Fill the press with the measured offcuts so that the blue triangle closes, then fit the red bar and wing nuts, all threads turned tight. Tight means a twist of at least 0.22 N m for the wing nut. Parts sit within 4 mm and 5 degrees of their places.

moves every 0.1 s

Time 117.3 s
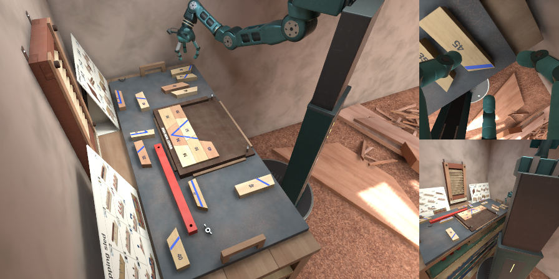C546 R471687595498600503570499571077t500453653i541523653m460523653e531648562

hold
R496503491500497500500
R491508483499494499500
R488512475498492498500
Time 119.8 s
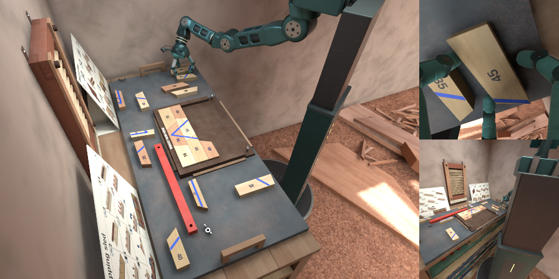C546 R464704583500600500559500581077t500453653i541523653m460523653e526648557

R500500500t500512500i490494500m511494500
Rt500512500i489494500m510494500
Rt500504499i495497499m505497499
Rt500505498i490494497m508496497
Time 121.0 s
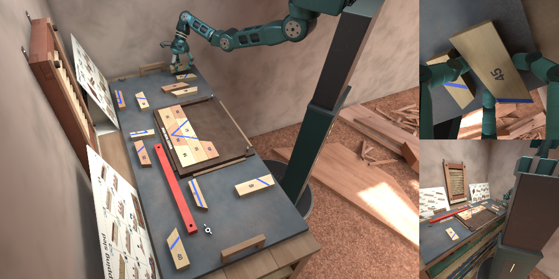C546 R463698583500600500558500581054t500467652i535520653m472516651e526647557

R489459497507485503500
R479472494512474504500
R471487491517464505500
R467494485518458506500
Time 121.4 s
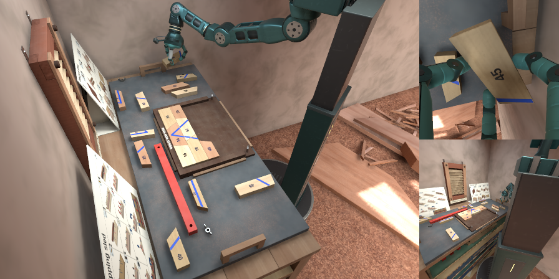C546 R455686582491598516527487595054t500467652i535520653m472516651e519639554

R467494482517457506500
R469493479516456505500
R471494476515455504500
R473494474513455504500
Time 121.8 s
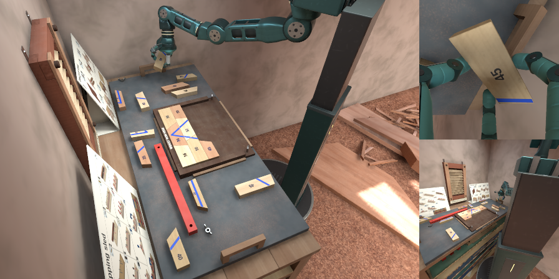C546 R440683572468591526461462584054t500467652i535520653m472516651e512632546

R475494472512455504500
R479494469512455502500
R482496467511454501500
R486496465510454500500
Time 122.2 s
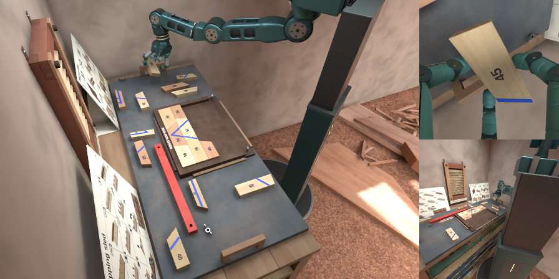C546 R431681561453587516424451543054t500467652i535520653m472516651e507627538

R490497464509454500500
R494498463509454499500
R496499464508454498500
R498499463508454498500
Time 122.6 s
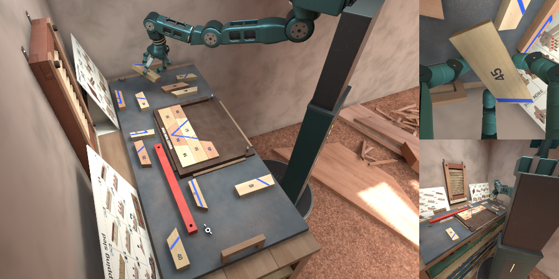C546 R428680545451587494415451480054t500467652i535520653m472516651e505627530

R500499463508454498500
R502501464509454498500
R502501466509454498500
R504503468510454499500
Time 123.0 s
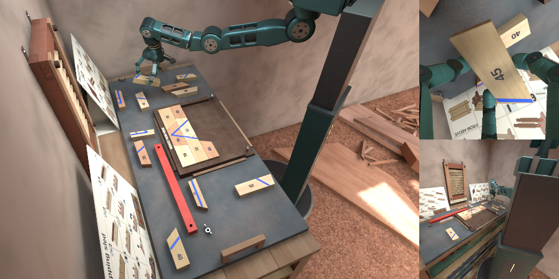C546 R428681528467591475453461421054t500467652i535520653m472516651e504630521

R505503469510454499500
R505503471511454499500
R503502473512455500500
R503501476514455501500
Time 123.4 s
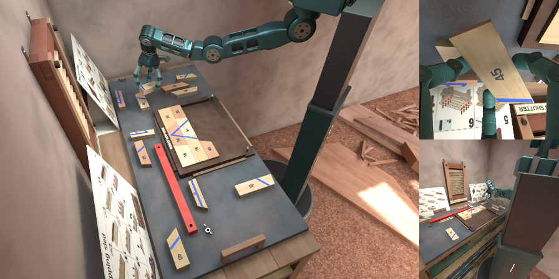C546 R430682516485596475513477404054t500467652i535520653m472516651e505636513

R502500478515456502500
R500498480517457502500
R499497483518460502500
R498496487515468502500
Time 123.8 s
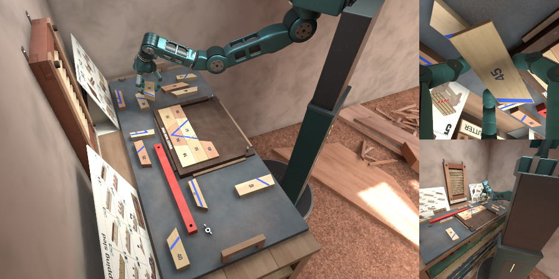C546 R430681509493600493566499425054t500467652i535520653m472516651e508643505

R498497492511478502500
R499498497505489501500
hold
hold
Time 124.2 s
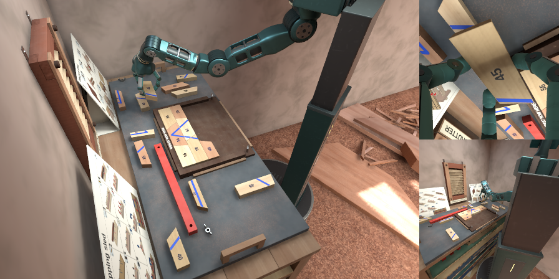C546 R429681508493600499577505436054t500467652i535520653m472516651e509646503

R500500500500500500500
B499500500
B494500500
B483500501
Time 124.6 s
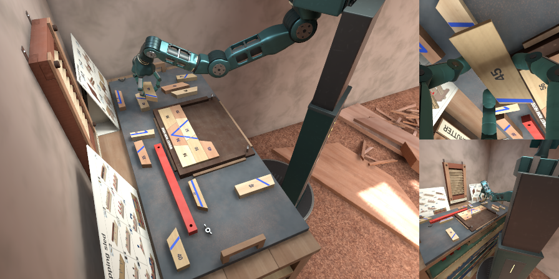C546 R430681505493600499577505437054t500467652i535520653m472516651e510646502

B470500499
B458501493
B449501491
B442502494
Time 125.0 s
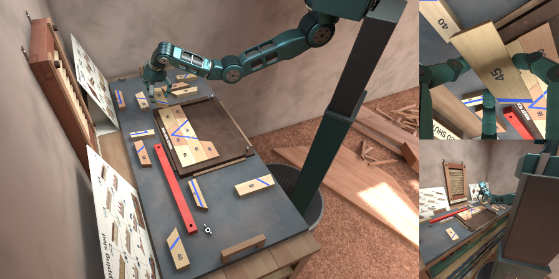C546 R445681493493600499578505437054t500467652i535520653m472516651e523646491

B436502496
B434502497
B433502500
B435502501
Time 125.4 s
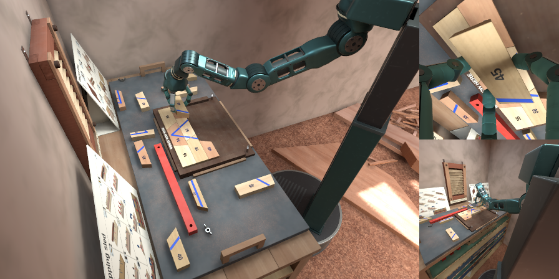C546 R468681477493600499578505437054t500467652i535520653m472516651e545646476

B439502502
B446502503
B455502504
R498501502 B465501505
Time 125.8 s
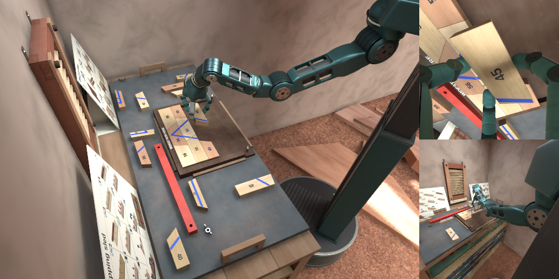C546 R487680465493600499578505437054t500467652i535520653m472516651e565646463

B476501505
B489501504
hold
hold
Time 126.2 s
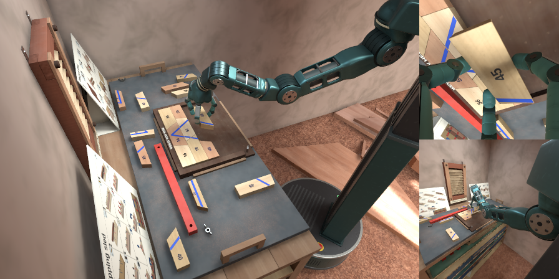C546 R490681461493600499578505438054t500467652i535520653m472516651e570646458

hold
hold
hold
hold
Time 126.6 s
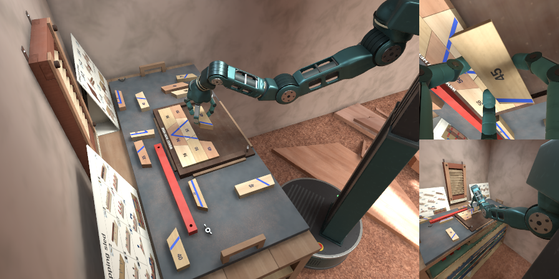C546 R490681461493600499578505438054t500467652i535520653m472516651e570646458

hold
hold
R503511501500500497500 B500500500
R507521500500500495500
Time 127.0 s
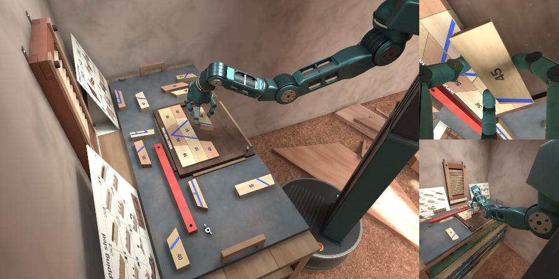C546 R491684461496600499578503438054t500467652i535520653m472516651e570646458

R509526500501500494500
R508524500501500494500
R505518500500500496500
R502511500
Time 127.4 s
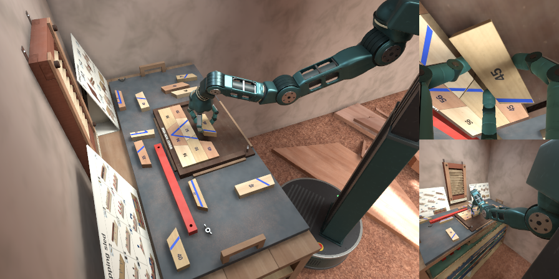C546 R493693461502600500578498438054t500467652i535520653m472516651e570647458

R501510500
R501512500
R500514500
R499513500
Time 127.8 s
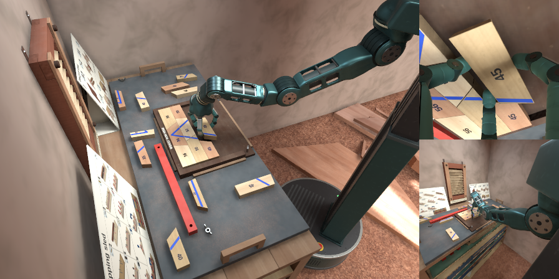C546 R493698461502600499578498438054t500467652i535520653m472516651e571649459

R500510500
R500506500
R501504501
R500503501t500505498
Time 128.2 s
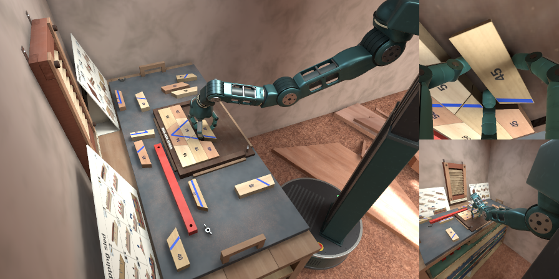C546 R493701461502600499578498438054t500467652i535520653m472516651e571649459

R500501500t500501499i490494497m504498499
Rt500494501i497499499m496502501
Rt500490501i502501499m491505501
Rt500490501i503502500m490506501
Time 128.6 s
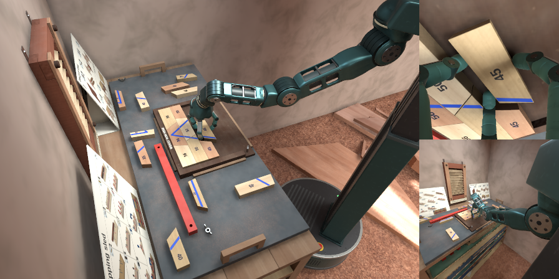C546 R493701461502600499578498438064t500460652i536521652m467519652e571649459

Rt500492500m491505500
Rt500497500i502501500m496502500
Rt500500501
R500499500t500501500m501500500
R500493500
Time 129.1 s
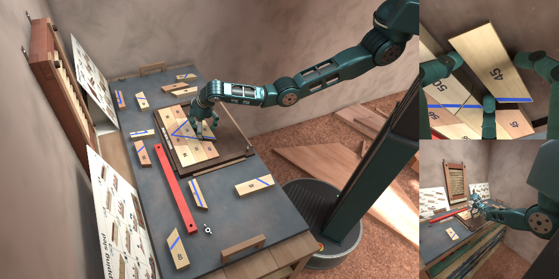C546 R493701461502600499578498438073t500456653i538522652m461522652e571649459

R500487500
R500485500
R501488501t500503500i498499500m502499500
R507493503t500502500i497498500m503498500
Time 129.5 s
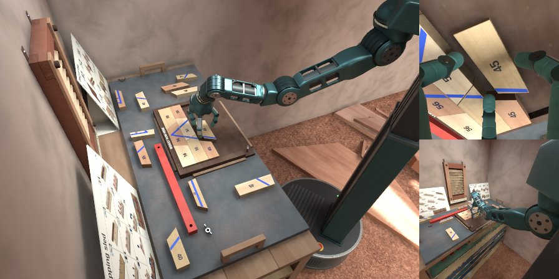C546 R493696461502600500578498438072t500456652i538522652m462522652e571648459

R515498506t500506499i493496499m507496499
R524501509500500500500t500501500i499500500m501500500
R530500511500499501500t500504499i495497499m505497499
R531500511t500500501i501501501m499501501
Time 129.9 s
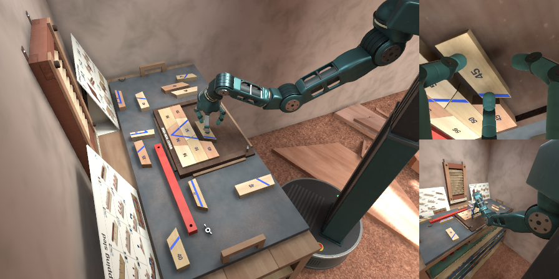C546 R502695464501600500579499438063t500460652i534520652m466520652e578660460

R526501510500500501500
R517505507
R509510504
R503513501
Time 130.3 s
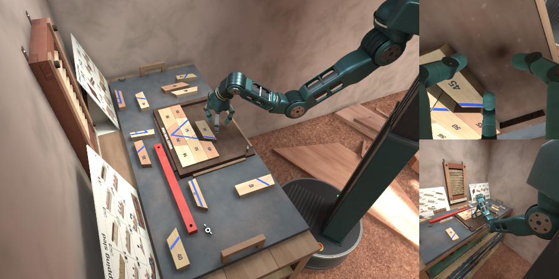C546 R510697467500600500579500438064t500460653i535520653m465520653e584667462

R500514500
R495509498
R492503496
R488499495
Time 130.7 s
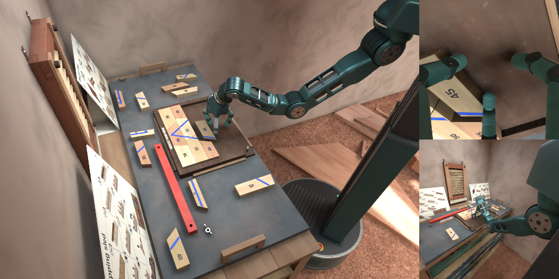C546 R509701467500600500579500438064t500460653i535520653m465520653e584667462

R486499494
R487500494
R489500495
R492500497
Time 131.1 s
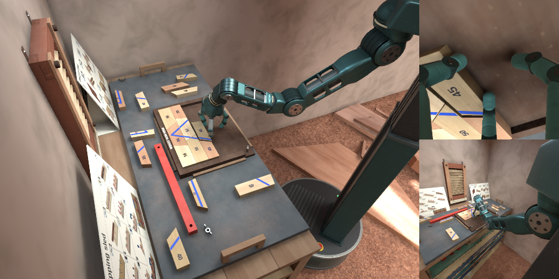C546 R504701464500600500579499438064t500460653i535520653m465520653e580663461

R495500498
R497500499
Rm499501500
hold
Rm497501500
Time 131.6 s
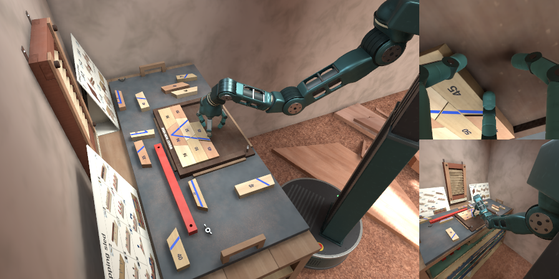C546 R503701464500600500579499439062t500460653i535520653m467519652e579662460

R499500500
R502499502m496502500
R506496503
R507489503
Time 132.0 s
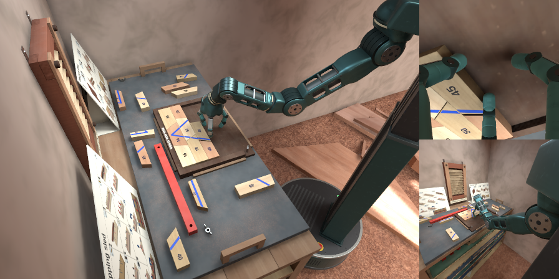C546 R503700465500600500579500439064t500460653i535520653m464521652e580663461

R505481501500501500500t500497500i502501500
R502475495496505501500t500493500i506503500m495503500
R500475485490510502500
R496484472482519504500
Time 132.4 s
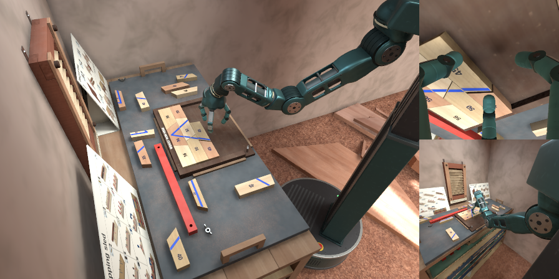C546 R504690460497599490572496431075t500454653i539523653m460523652e579661461

R494495460474528505500m499501500
R493499457471533505500
R492496458471534504500
R491494461471535502500
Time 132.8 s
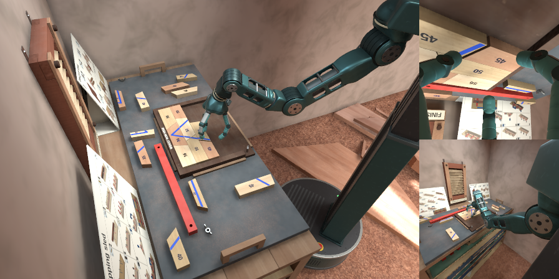C546 R500688442476587457535467413077t500453653i540523653m459523652e579661459

R490494464472536500500
R490494468473537497500
R491494470474537496500
R493495473475538494500
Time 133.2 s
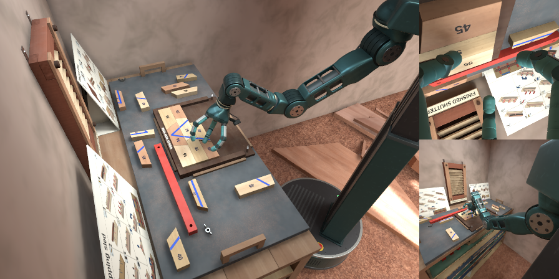C546 R495685428452569446489434426077t500453653i540523653m459523652e580662457

R495496476476538492500
R497497478477539491500
R500498480478538489500
R503500481478538487500
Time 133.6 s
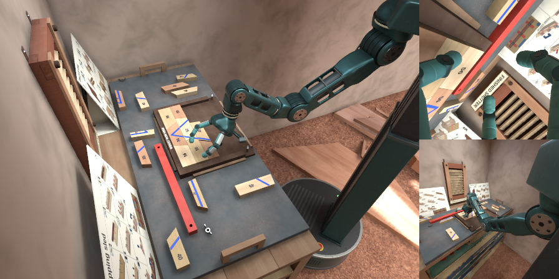C546 R494684419433561457448421469077t500453653i540523653m459523652e582663453

R506501482479538485500
R512503483481538483500
R516503483483538481500
R522505482484537479500
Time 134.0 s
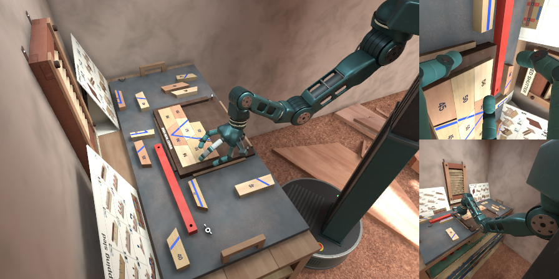C546 R498685413430567475429432518077t500453653i540523653m459523652e583663448

R527505482485537477500
R534506482487536475500
R540507482489534473500
R547508482491533470500
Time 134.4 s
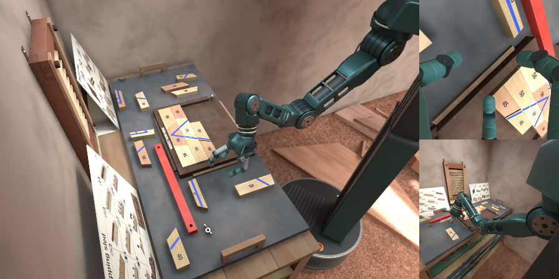C546 R515689404453588494435470570077t500453653i540523653m459523652e585663443

R551508482493531468500
R551507484496527469500
R546507487499522473500
R535506492501516480500
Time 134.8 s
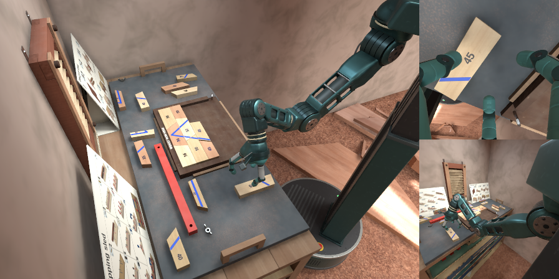C546 R536692397491600499459497591077t500453653i540523653m459523652e587663439

R524504495501510486500
R512502498500505493500
hold
hold
R499499500500500500500
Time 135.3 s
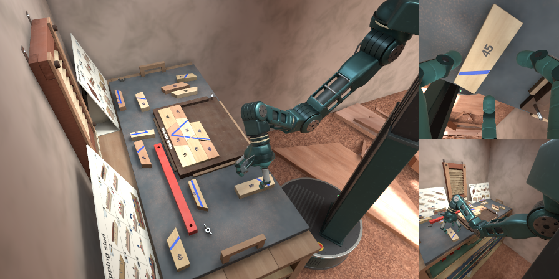C546 R541693396500600500465500594077t500453653i540523653m459523652e588664439

R499500500
R500506500
R501512500
R501515500
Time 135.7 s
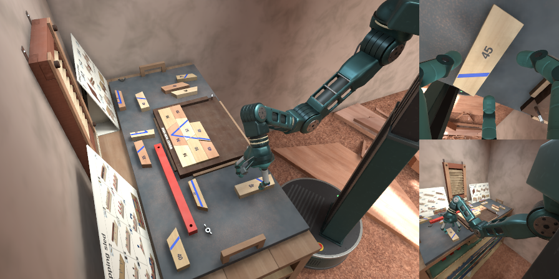C546 R541695396500600500465500594077t500453653i540523653m459523652e588665439

R501515500
R500516500
R500517500
R500514500
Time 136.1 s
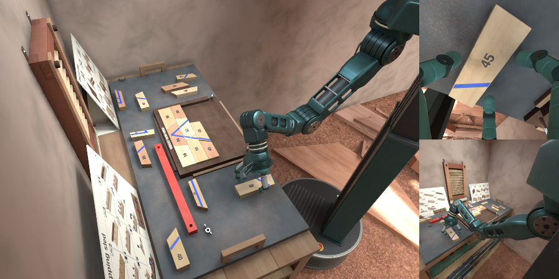C546 R541701396500600500465500594077t500453653i540523653m459523652e590667440

R500510501
hold
R500501500
hold
Rt500506500i495497500m505497500
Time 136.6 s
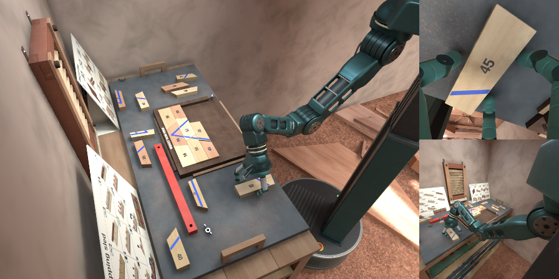C546 R541705396500600500465500594077t500453653i540523653m459523652e591668440

R500500500t500512500i490494500m510494500
Rt500512500i489494500m510494500
Rt500501499i497498499m503498500
Rt500502498i497498498m502499499
Rt500507498i493496497m507496498
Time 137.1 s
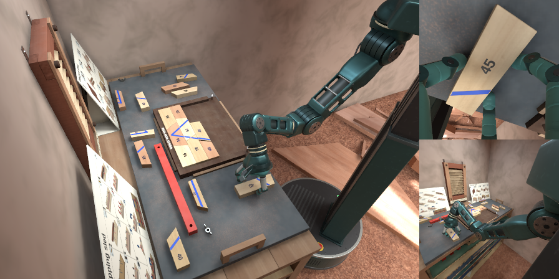C546 R541705396500600500465500594062t500460652i533519652m466519653e591668440

Rt500511497i490494497m510494497
Ri492495498
Rt500513497i491494497m509494497
Ri492494498m507495498
Ri492494498m507495498
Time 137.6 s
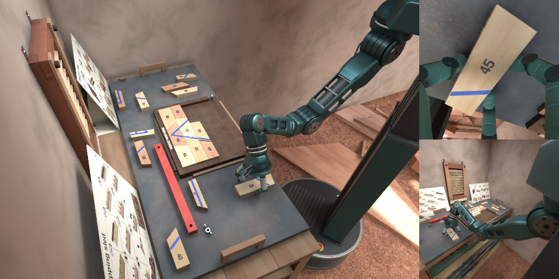C546 R541705396500600500465500594056t500461652i530517652m470517651e591668440

Ri493494498m506494498
Ri493494498m506494498
R500491500i493493498m506494498
R499475501i494493498m506494498
R489467508500505500500i494493498m505493498
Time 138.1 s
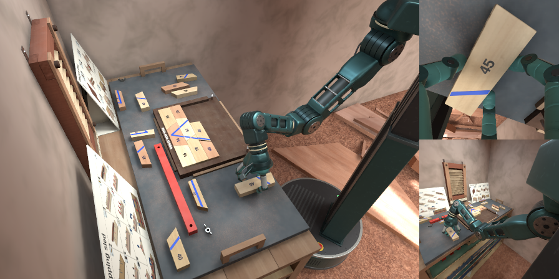C546 R541702396500600500465500594056t500460652i530517652m470517651e590667440

R472470520500514500500i494493498m505493498
R458478533500522499500i494492498m505493498
R453487541500526499500i495492498m505492498
R453493547500527499500i495492498m505492498
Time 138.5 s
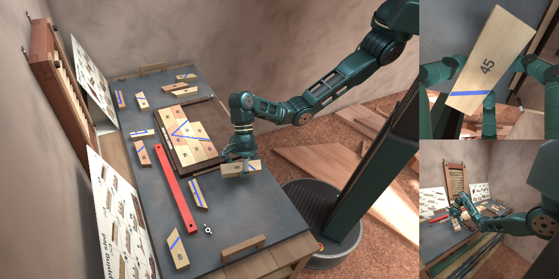C546 R528691406501600500487500599056t500460652i530517652m470517651e581660446

R456497550501527499500i495492498m504492498
R459498553501526500500i495492498m504492498
R462499554501526500500i495492498m504492498
R465500556501526500500i496491498m504492498
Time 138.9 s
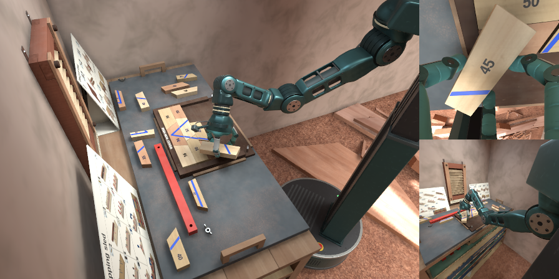C546 R509690431503600500530499595056t500460652i530517652m470517651e574654457

R467500558500526501500i496491498m504492498
R469500559500526502500i496491498m503492498
R471500560501526502500i496491498m503492498
R474500561501525501500i497491498m503491498
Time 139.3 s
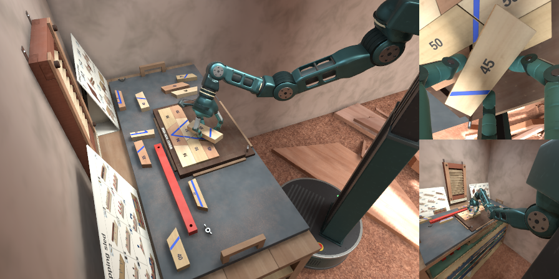C546 R496690456502600500564499577056t500461652i530517652m470517651e570648469

R477500563500525502500i497491498m503491498
R482503562500524502500i497491498m503491498
R487507560501523502500i496491498m503491498
R492508551501519501500i496491498m503491498
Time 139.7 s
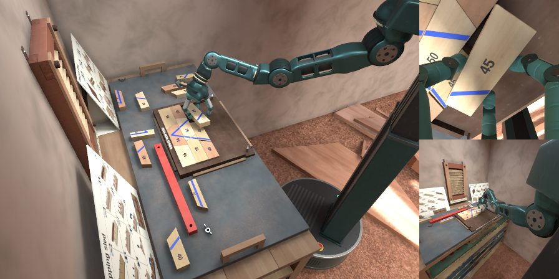C546 R489691479501600499584500554056t500461652i530517652m470517651e568642481

R495507537501514501500i496491498m503491498
R497504522500508500500i496491498m503491499
R499501509500504500500i496491498m503491499
Ri496491498m503491498
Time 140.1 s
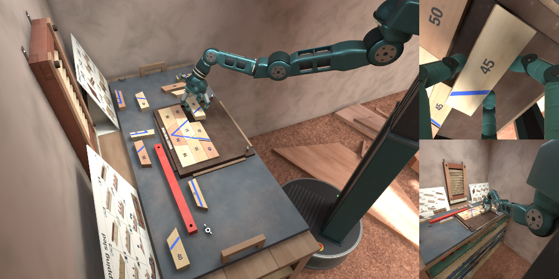C546 R487694493500600499593500537056t500461652i530517652m470517652e568639486

Ri496491498m503491498
Ri496491498m503491498
Ri496491498m503491498
R502500500i496491498m503491498
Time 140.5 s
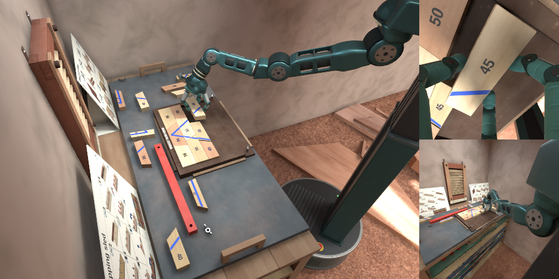C546 R487694493500600499593500537056t500461652i530517652m470517651e568639485

R508500503501499500500i496491498m503491498
R515501507i496491498m503491498
R512502506i496491498m503491498
R505504502i496491498m503491498
